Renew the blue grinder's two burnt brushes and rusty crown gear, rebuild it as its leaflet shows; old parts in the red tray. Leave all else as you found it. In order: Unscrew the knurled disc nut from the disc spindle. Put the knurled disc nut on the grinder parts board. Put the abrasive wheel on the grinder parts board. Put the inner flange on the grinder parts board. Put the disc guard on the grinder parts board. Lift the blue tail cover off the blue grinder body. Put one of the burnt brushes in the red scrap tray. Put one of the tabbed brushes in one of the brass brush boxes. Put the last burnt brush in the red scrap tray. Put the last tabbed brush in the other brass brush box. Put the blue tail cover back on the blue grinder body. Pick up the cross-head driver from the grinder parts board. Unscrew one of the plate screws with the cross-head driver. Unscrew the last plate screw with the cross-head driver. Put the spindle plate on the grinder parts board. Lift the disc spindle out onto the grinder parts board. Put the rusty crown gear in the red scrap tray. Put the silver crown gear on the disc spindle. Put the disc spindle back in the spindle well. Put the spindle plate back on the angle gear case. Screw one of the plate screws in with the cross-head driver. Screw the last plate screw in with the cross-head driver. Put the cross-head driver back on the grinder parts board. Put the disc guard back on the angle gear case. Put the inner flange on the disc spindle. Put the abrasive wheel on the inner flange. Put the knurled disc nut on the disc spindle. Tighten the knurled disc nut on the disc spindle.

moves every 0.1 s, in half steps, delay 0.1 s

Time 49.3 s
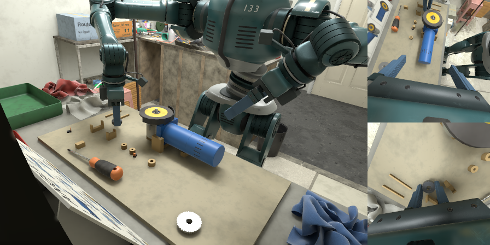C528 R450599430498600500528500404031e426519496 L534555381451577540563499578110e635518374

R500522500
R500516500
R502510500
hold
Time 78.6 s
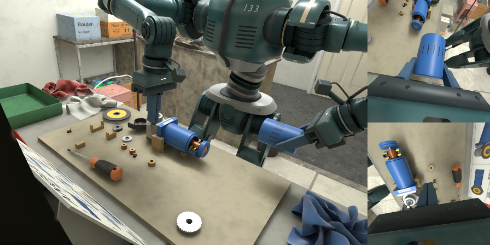C528 R477574393493600494439491421001e443508462 L563575378446572544562499578061e655518394

R396502509495500505500
R396500507495500505500e470496545
R399500511495502505500
R399500511495502505500
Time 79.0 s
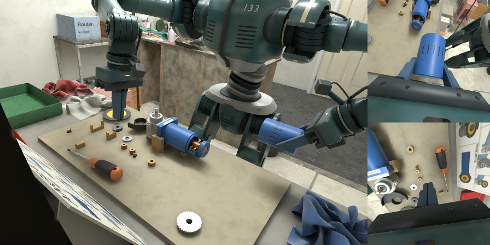C528 R454574395490599490439485422001e436508472 L563575378446572544562499578061e655517394

R399504511495500505500
R399506511495500505500
R399508513495500505500
R399508513495500505500
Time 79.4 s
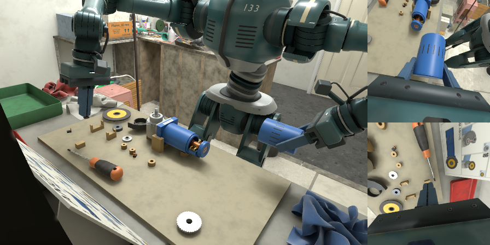C528 R432576398486598486440480423001e432510480 L563575378446572544562499578061e655517394

R399510511495500505500
R398512509495500505500
R399514511495500505500
R401516511493500505500
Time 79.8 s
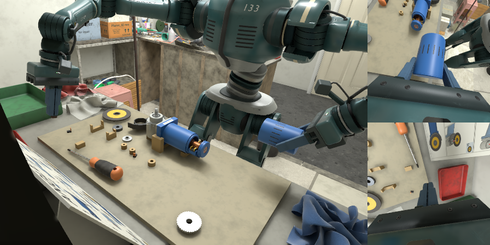C528 R409578400483597482440475424001e430514484 L563575378446572544562499578061e655517394

R401522511493500505500
R396524509495500505500
R399530511495500507500
R409540512495500507500
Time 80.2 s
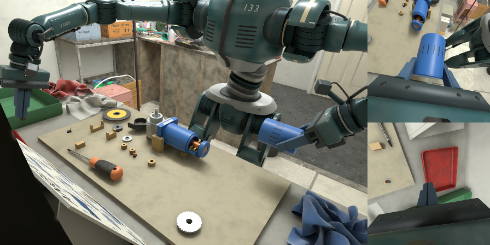C528 R387584402480595478441470425001e431520482 L563575378446572544562499578061e655517394

R430548508493502505500
R456554505495502505500
R480548499497500505500
R495540497
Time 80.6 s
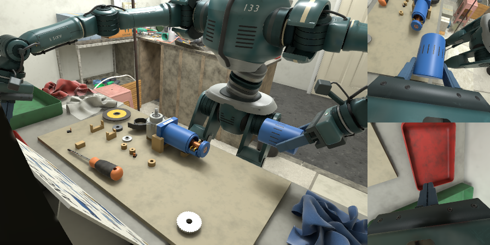C528 R376595403477594474442466426001e434528476 L563575378446572544562499578061e655517394

R500534498
R500532498
R500528498
R500522498
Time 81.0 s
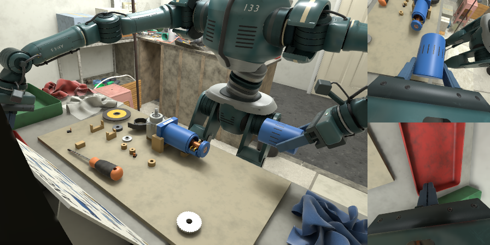C528 R376602403477594474442465426001e436533473 L563575378446572544562499578061e655517394

hold
R500504500
hold
hold
R500502500500500500514
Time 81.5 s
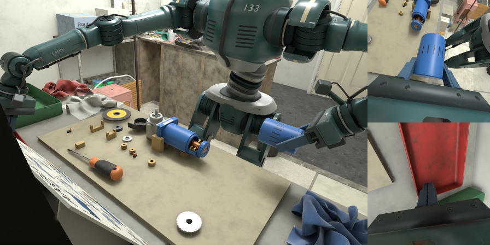C528 R376603403477594474442465426001e437534472 L563575379446572544562499578061e655517394

R500502500500500500511
hold
L500500500
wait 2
R500482500
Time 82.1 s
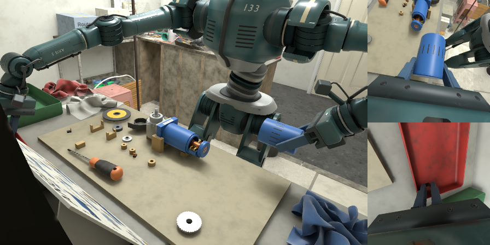C528 R376603403477594474442465426012e437534472 L563575378446572544562499578061e655517394

R500466502
R500460502
R506458499500500498504
R526456498504496497500
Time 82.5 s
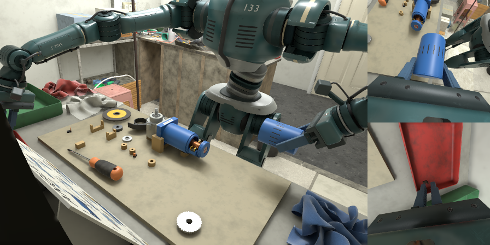C528 R376596403477594474442465426013e434529476 L563575379446572544562499578061e655517394

R552454494508492497497
R577462490512490496500
R597470486511490494500e490460516
R605478484509490495500
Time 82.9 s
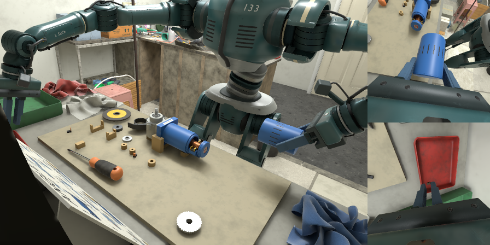C528 R389587401480596478446471421013e431520481 L563575379446572544562499578061e655518394

R607482488509490495500
R608484490509490495500
R605486488509490495500
R603490487509490495500
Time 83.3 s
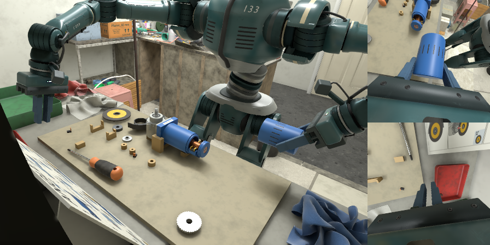C528 R413583399485597484451478415013e431515481 L563575378446572544562499578061e655518394

R603494485509490495500
R607496484511490492500
R609498486509490493500
R611500485509490493500
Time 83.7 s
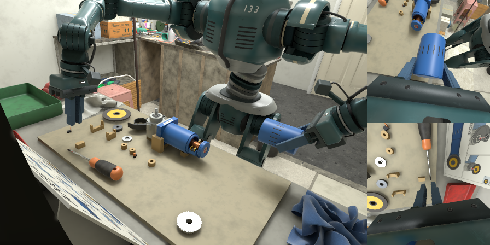C528 R436582396490599490457487411013e434514475 L563575378446572544562499578061e655518394

R611504485509490495500
R611510485509490495500e529498453
R605518486507490493500e533504449
R587530489507490493500
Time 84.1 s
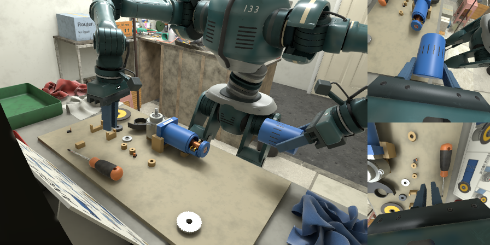C528 R460583393494600496464494407013e441513465 L563575378446572544562499578061e655517394

R566536492507490493500
R534530495505494495500
R510520499
R500510500
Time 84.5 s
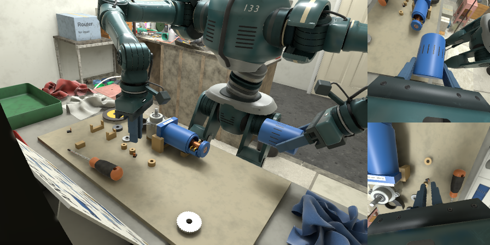C528 R472590392498600501469500405013e444517460 L563575378446572544562499578061e655518394

hold
hold
hold
R498510502500506500500
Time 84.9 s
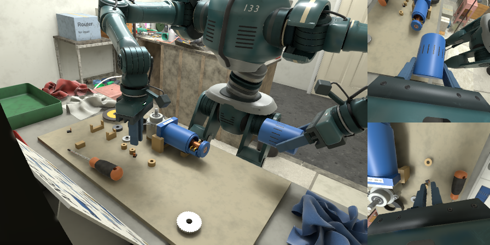C528 R472591392498600500469500405013e444518460 L563575378446572544562499578061e655518394

R496522503500512500500
R496530503500516500500
R498530502500516500500
R500528502
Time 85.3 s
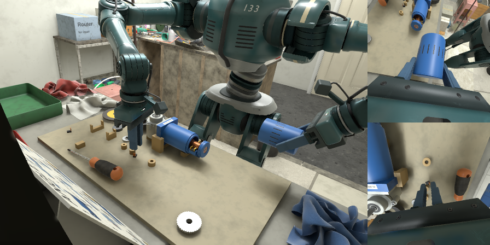C528 R471596392499600501459500409013e444521460 L563575378446572544562499578061e655518394

R500528502
R500524500
R500518498
R502510498
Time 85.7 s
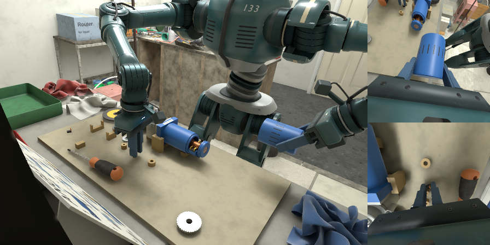C528 R471602392499600501458500409013e445524459 L563575378446572544562499578061e655518394

hold
R500500500
hold
R498500500500502500487
hold
